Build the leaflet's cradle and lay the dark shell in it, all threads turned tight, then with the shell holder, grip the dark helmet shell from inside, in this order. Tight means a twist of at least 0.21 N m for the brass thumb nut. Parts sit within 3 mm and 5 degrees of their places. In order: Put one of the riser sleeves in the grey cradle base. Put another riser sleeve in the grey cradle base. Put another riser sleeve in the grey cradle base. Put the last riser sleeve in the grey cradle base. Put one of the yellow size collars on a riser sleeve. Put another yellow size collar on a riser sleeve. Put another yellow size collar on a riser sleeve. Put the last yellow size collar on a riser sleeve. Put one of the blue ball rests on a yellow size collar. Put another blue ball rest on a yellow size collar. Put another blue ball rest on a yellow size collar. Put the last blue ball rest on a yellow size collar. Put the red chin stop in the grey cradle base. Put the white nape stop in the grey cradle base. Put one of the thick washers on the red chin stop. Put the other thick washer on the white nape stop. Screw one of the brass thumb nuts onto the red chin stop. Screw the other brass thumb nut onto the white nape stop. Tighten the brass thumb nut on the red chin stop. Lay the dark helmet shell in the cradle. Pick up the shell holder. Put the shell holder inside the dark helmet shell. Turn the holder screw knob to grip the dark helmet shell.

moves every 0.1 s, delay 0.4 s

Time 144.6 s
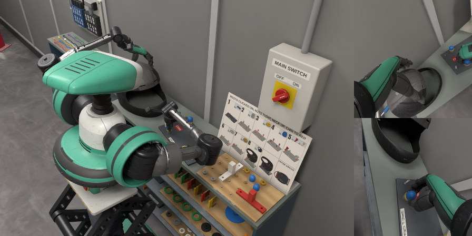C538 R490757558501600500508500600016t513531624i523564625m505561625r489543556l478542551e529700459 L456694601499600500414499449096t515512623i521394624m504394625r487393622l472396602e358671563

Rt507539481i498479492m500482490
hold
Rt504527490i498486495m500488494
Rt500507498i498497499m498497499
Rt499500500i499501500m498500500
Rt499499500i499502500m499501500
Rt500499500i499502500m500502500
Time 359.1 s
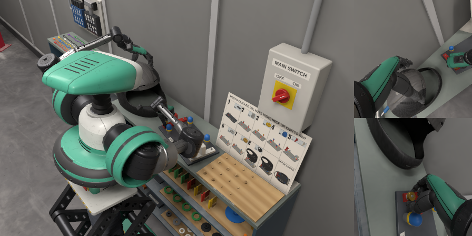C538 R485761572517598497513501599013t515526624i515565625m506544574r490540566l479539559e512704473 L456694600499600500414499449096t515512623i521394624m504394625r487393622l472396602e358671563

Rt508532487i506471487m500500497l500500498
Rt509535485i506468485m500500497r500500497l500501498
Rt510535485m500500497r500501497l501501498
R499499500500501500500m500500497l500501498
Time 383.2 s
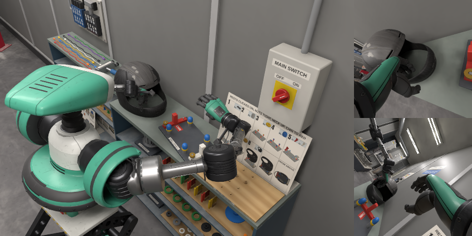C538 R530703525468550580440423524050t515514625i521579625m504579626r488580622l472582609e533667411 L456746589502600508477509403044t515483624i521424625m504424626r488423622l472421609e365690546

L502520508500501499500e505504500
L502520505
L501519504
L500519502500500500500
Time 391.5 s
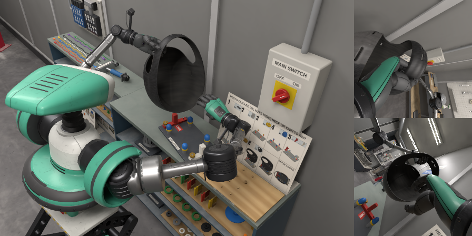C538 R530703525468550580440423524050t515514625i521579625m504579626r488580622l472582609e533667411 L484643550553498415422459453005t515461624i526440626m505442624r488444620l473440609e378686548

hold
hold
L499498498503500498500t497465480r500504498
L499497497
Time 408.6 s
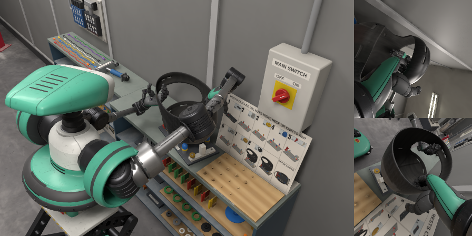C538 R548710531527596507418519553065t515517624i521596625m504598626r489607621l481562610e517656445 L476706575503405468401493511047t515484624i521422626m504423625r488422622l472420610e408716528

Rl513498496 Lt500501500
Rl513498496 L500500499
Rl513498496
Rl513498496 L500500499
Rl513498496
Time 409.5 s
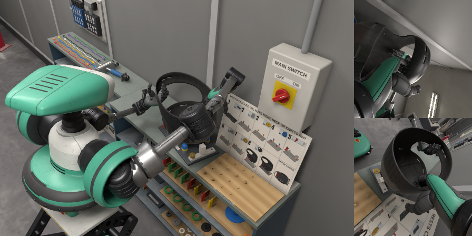C538 R548710531527596507418519553065t515517624i521596625m504598626r488607622l481562610e517656445 L477706575503405468401493511045t515483624i521423626m504423625r488423622l472421610e408717527

Rl513497496 Lt500495500i500507500m500505500r500505500l500503500
Rl513498496 Lt500496500i500507500m500505500r500505500l500504500
Rl513498496 Lt500496500i500507500m500505500r500505500
Rl513498496 Lt500496500i500507500m500505500r500505500l500504500
Rl513498496 Lt500496500i500507500m500505500r500505500l500504500
Rl513498496 Lt500496500i500507500m500505500r500505500l500504500
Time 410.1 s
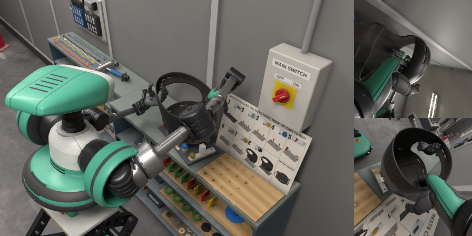C538 R548710531527596507418519553065t515517624i521596625m504598626r488607622l481561610e517656445 L477706575503405468401493511034t515479624i521430626m504429625r488428622l472424610e408717527

Rl513498496 Lt500495500i500507499m500505500r500505500l500505500
Rl513498496 Lt500495500i500503499m500505500r500505500l500505500
Rl513498496 Lt500495500m500505500r500505500l500506500
Rl513498496 Lt500495500m500505500r500505500l500506500
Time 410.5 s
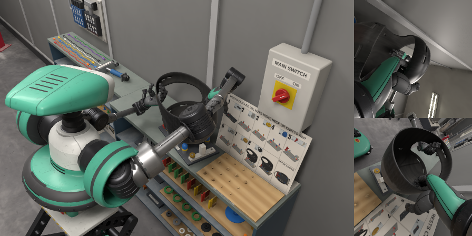C538 R548710531527596507418519553065t515517624i521596625m504598626r488607622l481561610e517656445 L477706575503405468401493511022t515474624i521439626m504435625r488434622l472429610e408717527

Rl513498496 Lt500495500m500503500r500505500l500506500
Rl513498496 Lt500495500i500501500m500500499r500501500l500506500
Rl513498496 Lt500495500l500506500
Rl513498496 Lt501489496i500507498m500505498r500503499l500506499
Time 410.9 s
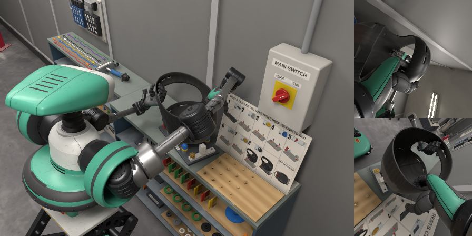C538 R548710531527596507418519553065t515517624i521596625m504598626r488607622l481562610e517656445 L477705575503405468401493511012t515468624i521441626m504441626r488440622l472436610e408717527

Rl513498496 Lt503475489i499515494m500510496r501506498l501503499
Rl513498496 Lt505463480i499522490m501514495r501507497l502505498
Rl513498496 Lt505463479r501507497
Rl513497496 Lt505463480l501504499
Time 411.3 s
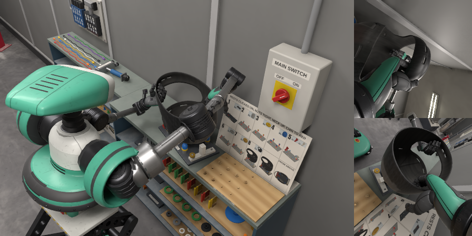C538 R548710531527596507418519553065t515517624i521596625m504598626r488607622l481562610e517656445 L477706575503405468401493511008t515464625i521442626m504441625r487441622l472442610e408717527

Rl513497496
Rl513498495 Lm500512494
Rl513498495 Li503521490r501506498
R499497500l513498496
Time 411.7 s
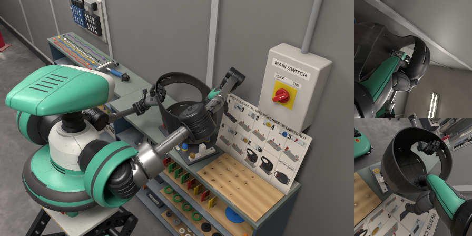C538 R548710531527596507418519553065t515517624i521596625m504598626r488607622l481561610e517656445 L477705575503405468401494510005t515463624i517444625m504443626r488443622l471443610e408717527

R497492499l513498496
R495486499l513498496
R495484499l513498496
R495484499l513498496
R495485499l513498496
R496486499l513498496
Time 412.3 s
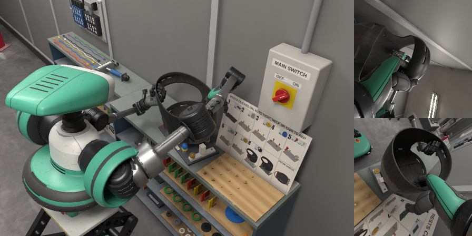C538 R547708531527596507418519553065t515517624i521596625m504598626r488607622l481561610e517654444 L477705575503405468401494510005t515463624i520444625m503443626r488443622l472443610e408717527

Rl513498496
R499497500l513498496
Rl513498496
Rl513498496
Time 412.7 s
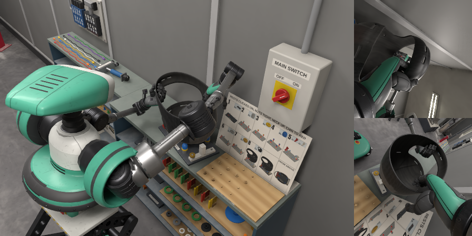C538 R546701530527596507418519553065t515517624i521596625m504598626r488607622l481561610e517651443 L477705575503405468401494510005t515463624i520444625m503443626r488443622l472443610e408717527

Rl513498496
Rl513497496
Rl513497496
Rl513498496
R498499500l513498496
Rl513498496 Lt504463480i500520491l502504499
Rl513498496
Rl513498496
Rl513498496 Li502521490
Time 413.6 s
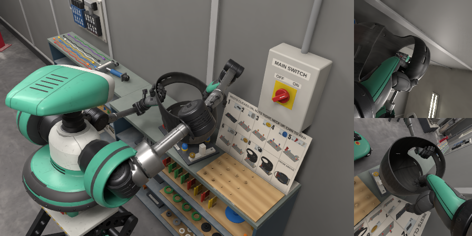C538 R545700530527596507418519553065t515517624i521596625m504598626r488607622l481561610e516651443 L477705575503405468401494510005t515463624i520444625m503443626r488443622l472443610e408717527

Rt500491500i500498500m500499500r500498500l507505499
R496501497500502500500i500493500m500493500r500493500l492526499
R491503493500503501500t500493500i500490500m500489500r500488500 Lt503463480i497519491r500506498
R488505490499504502500i500495500m500489500r500488500
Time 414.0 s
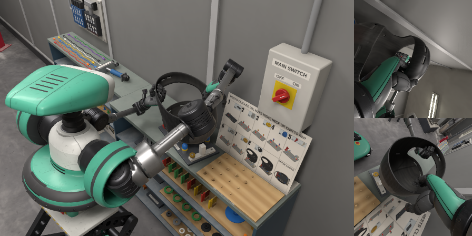C538 R545700530527596507418519553065t515517624i521596625m504598626r488607622l481561610e516651443 L477705575503405468401494510005t515463624i517444625m503443626r488443622l472443610e408717527

R488506490499504502500i500496500m500495500r500488500
R488506490499504502500t500501500i500499500m500501500r500491500
R489507491499503502500t501506500i500496500m500501500
R493510493500502502500t500499500i500499500m500498500e508504489
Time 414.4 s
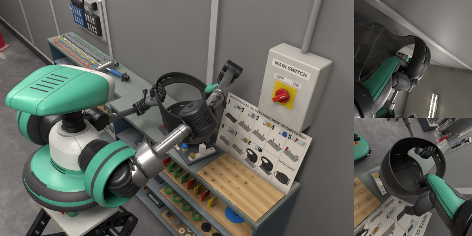C538 R543701528526596506419519556065t515509624i521588625m504590626r488597622l474585609e519648438 L477706575503405468401494510005t516463624i525444625m503444625r488443622l473443610e408717527

R498514496500502501500t500498500e508510493
R502516498500501501500e505509499
R503516500e502507502
R502513501e502507502
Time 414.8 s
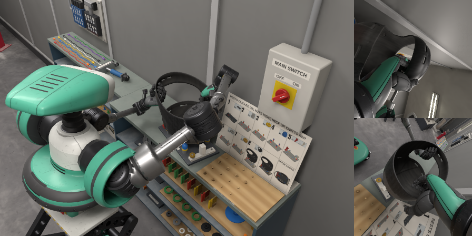C538 R538705525524597503422517560060t515511624i521585625m504588626r488586622l473587609e521647433 L477705575503405468401494510005t516463624i525444625m503444625r487443622l473443610e408717527

R502513500
R503511500
R502511500
R501507500 Lt504463480i495520491l502504498
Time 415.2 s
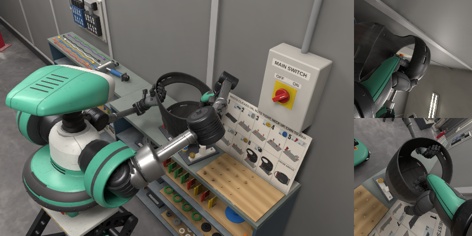C538 R539711524523597503422516561062t515508624i521585625m504585626r488586622l473587609e523650432 L477706575503405468401493510005t516463624i525444625m503444625r487443622l473443610e408717527

hold
hold
Lr501507497l503503499
hold
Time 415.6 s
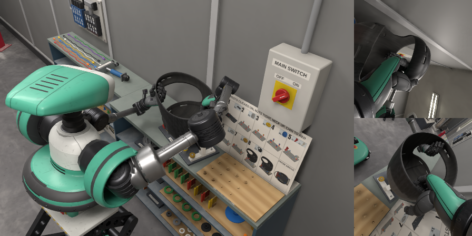C538 R540716524523597503422516560062t515508624i521585625m504585626r488586622l473587609e523653433 L477705575503405468401493510005t516463624i525444625m503444625r487443622l473443610e408717527

hold
Rt500504500i500496500m500495500r500496500l500495500 Ll501502499
Rt500505500i500495500r500495500l500494500
Ri500495500m500495500r500495500l500494500
Rt500504500i500495500m500494500r500495500l500494500
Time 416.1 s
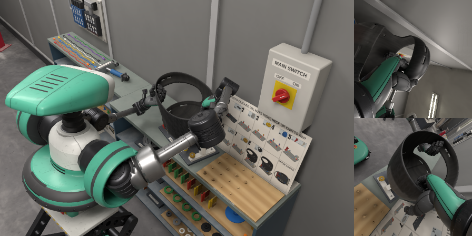C538 R540716524523597503422516560062t515508624i521585625m504585626r488586622l473587609e524653433 L477705575503405468401494510005t514463624i516444625m503443625r487443622l473442609e408717527

Rt500504500i500495500m500494500r500495500l500494500
Rt500504500i500495500m499494500r500495500l500494500
Rt500504500i500495500m499494500r500495500l500495500 Li503521490l500502499
Rt500504500i500495500m500494500r500495500l500495500
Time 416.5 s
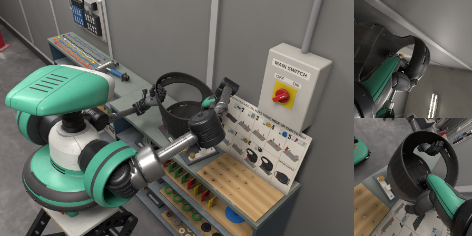C538 R540716524523597503422516560051t515513624i521579625m505579626r488580622l473580609e524653433 L477705575503405468401494510005t514463624i516444625m503443626r487443622l472442609e408717527

Rt500504500i500495500m500494500r500495500l500495500
Rt500505500i500495500m500494500r500495500l500495500 Lt503464481i498520491
Rt500505500i500495500m500494500r500495500l500495500
Rt500505500i500495500m500494500r500495500l500495500
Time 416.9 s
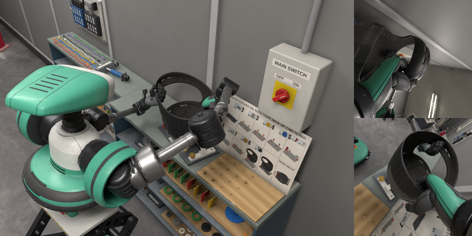C538 R540716524523597503422516561039t515518624i521573625m504571626r488574622l473572609e524653433 L477705575503405468401494510005t515463624i521444625m503443625r487443622l472442609e408717527

Rt500505500i500495500m500494500r500495500l500495500
Rt500505500i500495500m500494500r500495500l500496500
Rt500505500i500495500m500494500r500495500l500495500
Rt500505500i500495500m500494499r500495500l500495500
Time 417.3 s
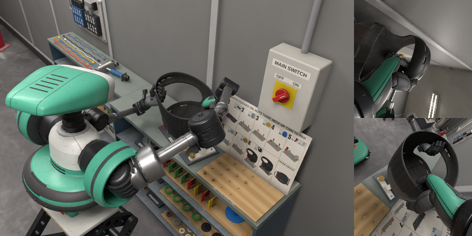C538 R540716524523597503422516561025t515524625i521566625m504563626r488567622l473565609e524653433 L477706575503405468401493510004t515464624i527445625m503444625r487443622l472442609e408717527

Rt500505500i500494500m500494499r500495500l500501500
Rt500505500i500494500m500499499r500495500 Lt504463480i492520490
Rt500506500i500494500r500495500l500502500
Rt500506500i500494500r500500499 Li493521489l501502500
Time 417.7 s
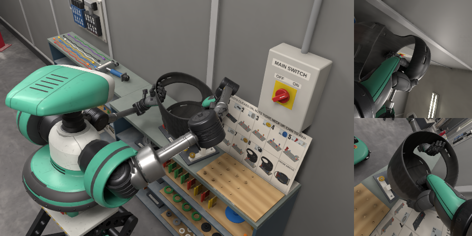C538 R540716524523597503422516560014t515529625i521560626m504557626r488561622l472561609e523653433 L477706575503405468401493511004t515463624i527444625m503444625r487443622l472442609e408717527

Rt500506500r500500499
Rt500504499i500496499m500499500r500498499
Rt501518493i499489495m501494498r500497499l500499500
R500500500t503528487i499483492m501491496r500495498l500498500
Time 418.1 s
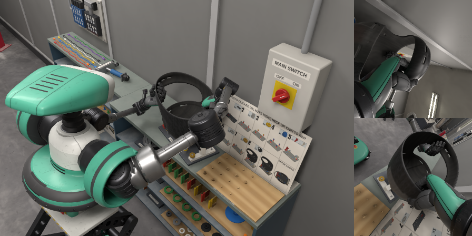C538 R540716524523597503422516560004t515536625i521554626m504556625r488558622l472563609e523653433 L477705575503405468401494510005t515463624i524444625m503443625r487443622l472442609e408717527

Rt504531484i499482491m501491495r500495498
Rt504533482i499480490m500490495r501494498l500498499
Rt505536480i499478489m500489495l500497499
hold
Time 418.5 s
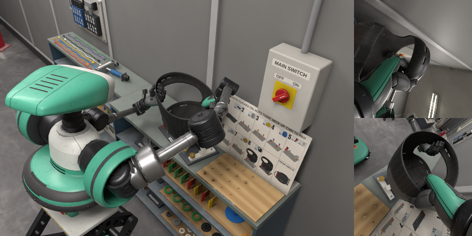C538 R540716524523597503422516560000t515539624i520552626m504555625r487559622l472562609e523653433 L477705575503405468401494510005t514463624i520444625m503443625r487443622l472442609e408717527

Rl501499500
R501499500500500501500m501489494l501499500 L500499500500501502500
R503500501500500503500 L501494500499500504500
R505501502499500505500 L502489498499500506500
R505500503499499507500 L503486498499499507500
R504499502499499507500 L503486498499499507500
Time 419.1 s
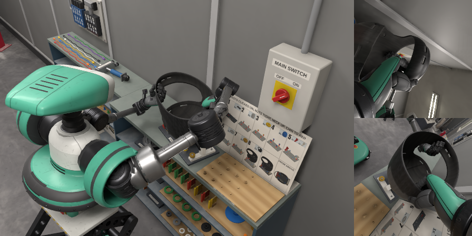C538 R540716524522597503421516560000t515539624i521552626m504555625r488558622l473561609e523653433 L477705575504405468401493510005t514463624i520444625m503443625r487443622l472442609e407718527

R503500501500499505500 L502490498499500506500
R502501501500500503500 L501494498500500504500
R501503500 L500499499
R500503500 L499502499t507464480i499520490l501503499
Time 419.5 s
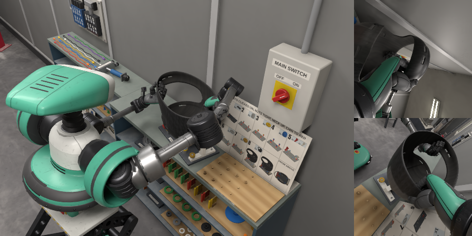C538 R542717525513599502419510558000t515539624i521551626m504555625r488558622l473561609e522658438 L479701575513405470402484508004t514463624i520444625m503443625r487443622l472442609e400726522

R500502500 L499502499
R500501500 L499501499
R500501499 Li495522489
hold
